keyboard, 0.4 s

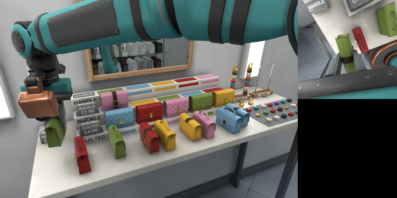R -265 282 491, 0 100 -1, 98 0 19, 30. Base. Camera 436, -1 40 92, 100 1 0

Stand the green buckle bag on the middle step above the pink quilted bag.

> d72 r12 w69 e18 x9
